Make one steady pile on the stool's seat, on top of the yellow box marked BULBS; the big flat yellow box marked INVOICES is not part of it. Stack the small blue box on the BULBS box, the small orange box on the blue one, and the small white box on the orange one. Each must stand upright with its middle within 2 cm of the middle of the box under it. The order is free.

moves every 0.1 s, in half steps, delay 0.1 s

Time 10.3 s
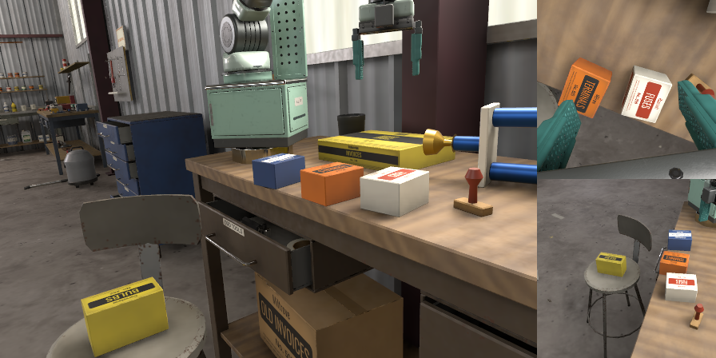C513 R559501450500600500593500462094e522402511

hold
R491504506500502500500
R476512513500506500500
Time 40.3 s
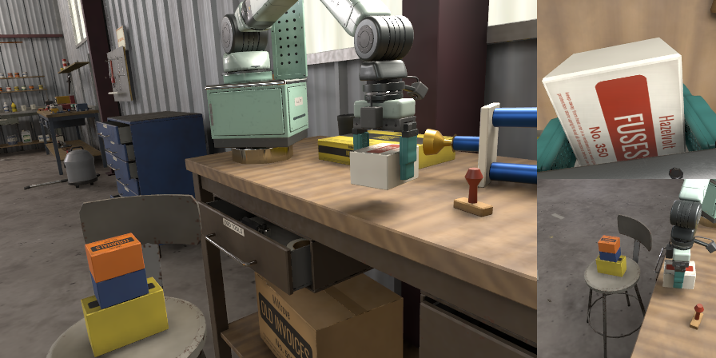C513 R547543427500600500565500424082e520437489

R401506517
R395508518500504500500
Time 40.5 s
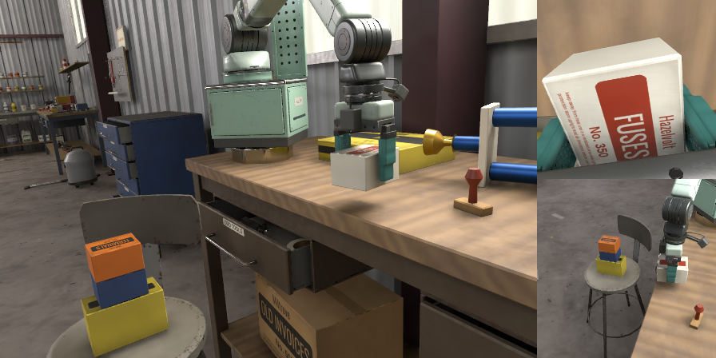C513 R537543428500600500564500423082e515432488

R394510519
R395508518
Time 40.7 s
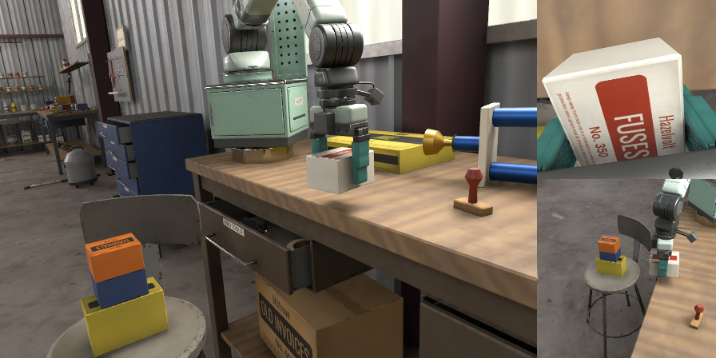C513 R526545430500600499563500422082e509429488

R395508518502504501500
R394510519
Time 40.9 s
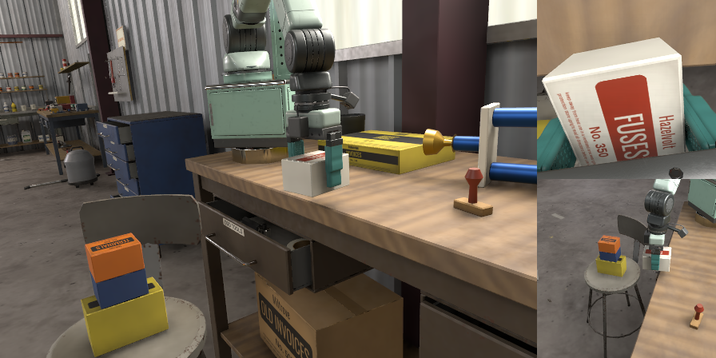C513 R515546432500600500563500422082e503427487

R395512518500504500500
R397512516
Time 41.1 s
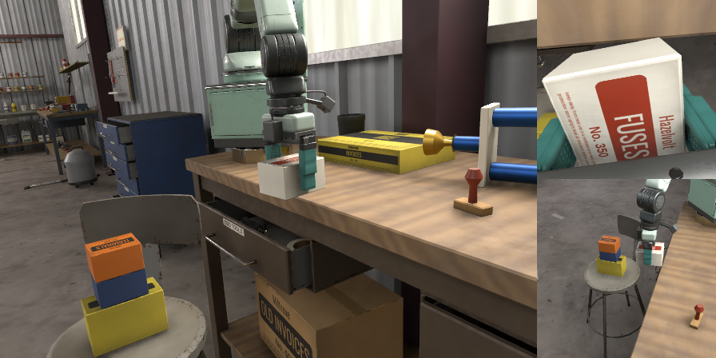C513 R504547434500600500561500421082e496426487

R397512516500502500500
R395514518502504501500
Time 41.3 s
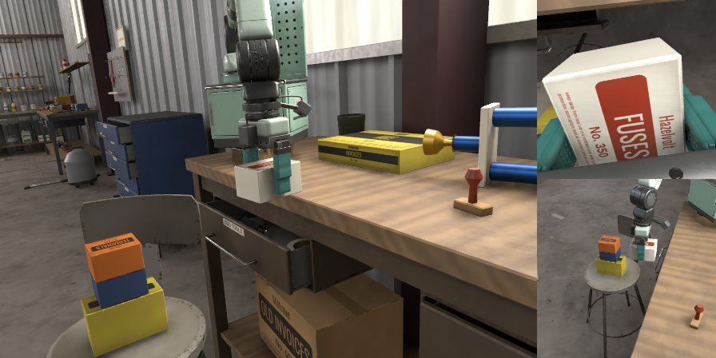C513 R493548436500600500561500420082e489425486

R393514518
R395514518500502500500
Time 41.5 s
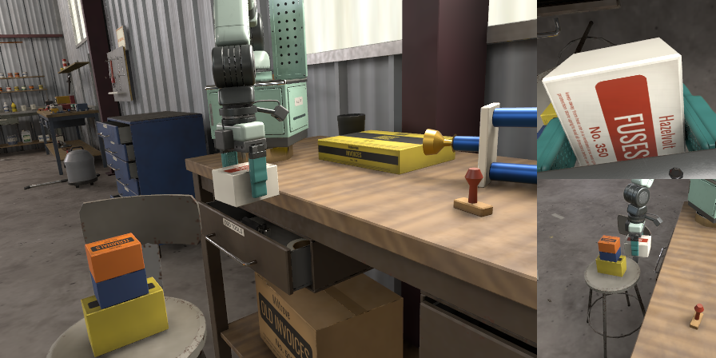C513 R482550438500600500559500420082e482426486

R395514518500504500500
R395516518e422512507
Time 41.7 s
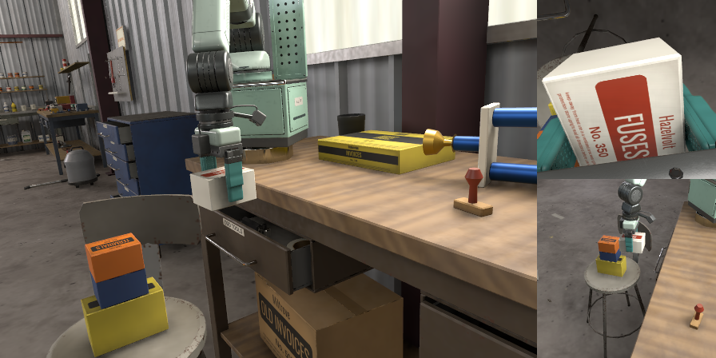C513 R470551439500600500559500419082e474426486

R398518517500504500500
R395518518
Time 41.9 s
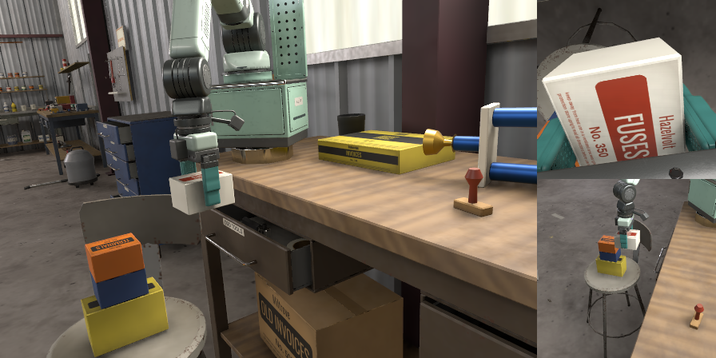C513 R459553441500600500558500418082e466428487

R401518517500502500500
R395520518500504500500
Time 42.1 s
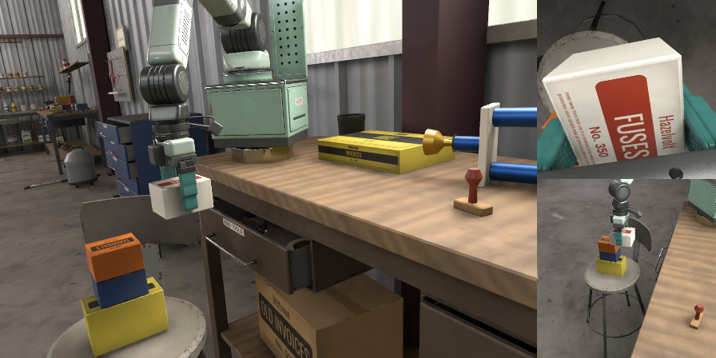C513 R449555443500600500557500418082e458430489

R398522517
R398526517500504500500
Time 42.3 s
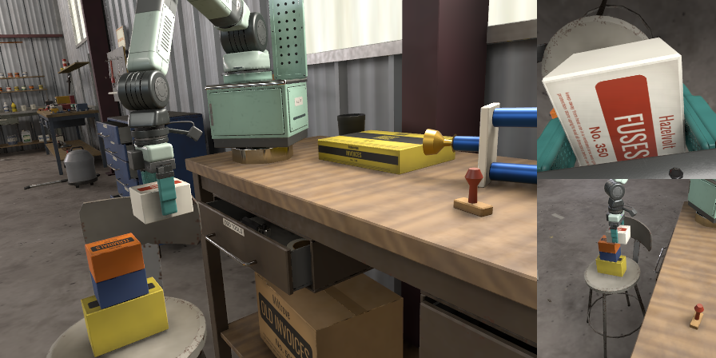C513 R438558445500600500556500417082e451434490

R401528517
R415530514499502502500
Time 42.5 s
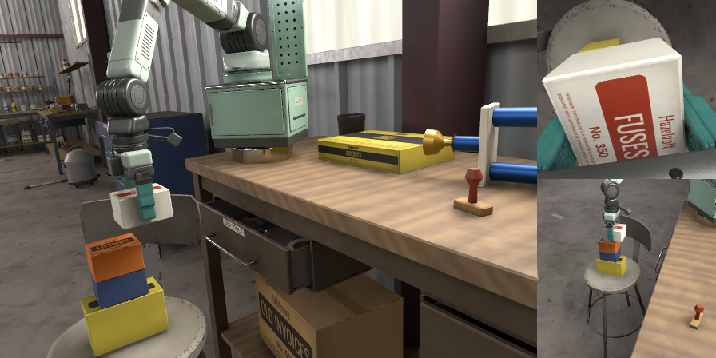C513 R427561447500600500555500416082e444438492

R429530512499502502500
R448530508
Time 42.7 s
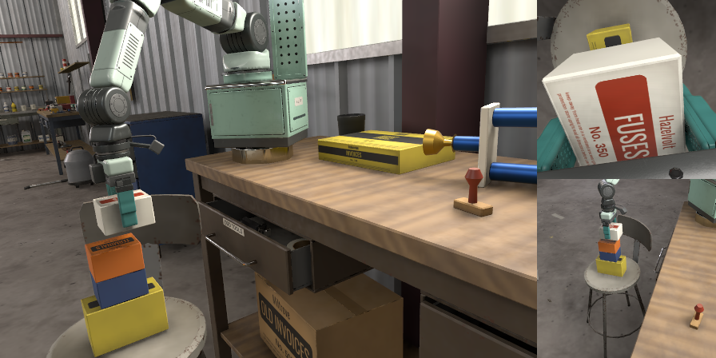C513 R418564448500600500554500416082e440442493

R467526506500502500500
R486518503
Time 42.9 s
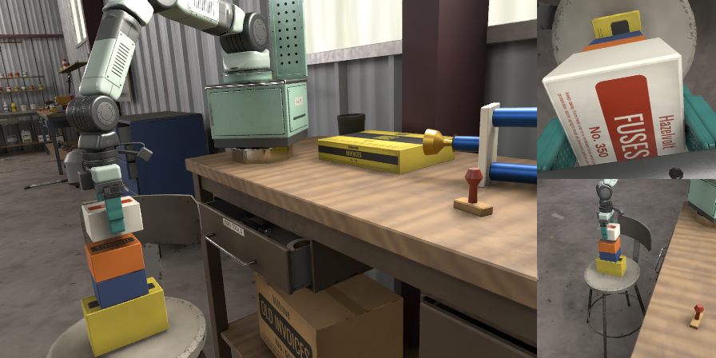C513 R413567449500600500554500416082e437446494

R494512501
R498506499
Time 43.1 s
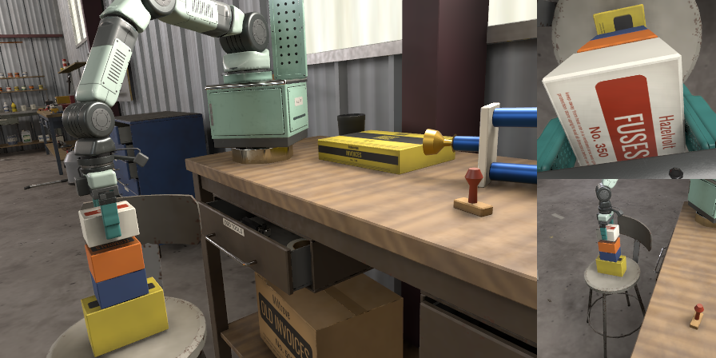C513 R412569450500600500553500415082e437447494

hold
hold
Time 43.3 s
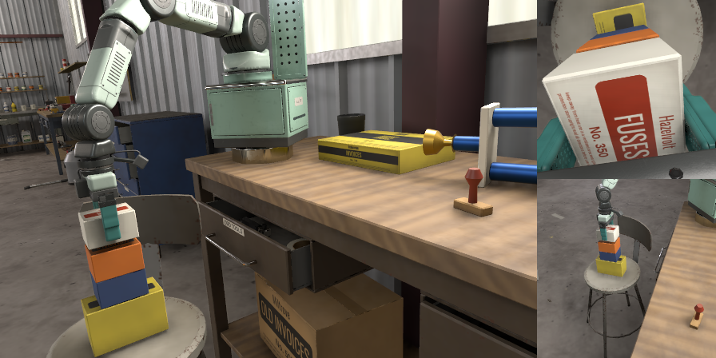C513 R412570449500600500553500415082e437448494

hold
R500504500
R500508500
